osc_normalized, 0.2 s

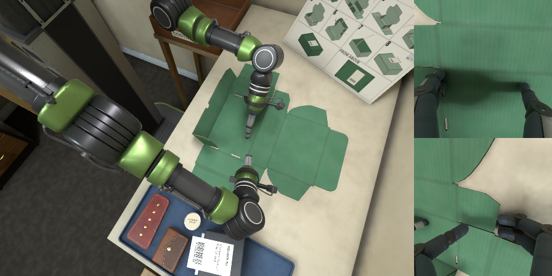R 623 -114 8, -8 29 -95, 28 -91 -30, 45, tips 0 -31 130, 12 31 130, -12 30 130. L 568 99 16, 11 1 -99, 2 -100 -1, 126, tips 0 75 145, 12 -75 147, -12 -74 146. Base. Camera 628 -262 706, -25 28 -93, 87 48 -9

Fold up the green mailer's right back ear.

[-0.002, 0.013, 0.002, 0.021, -0.123, 0.040, 0.30, 0.000, 0.000, 0.000, 0.000, 0.000, 0.000, 0.000, 0.000, 0.000, 0.000, 0.000, 0.000, 0.000, 0.000, 0.000, -0.86, 0.000, 0.000, 0.000, 0.000, 0.000, 0.000, 0.000, -0.003, 0.008, 0.000, 0.000, 0.000]
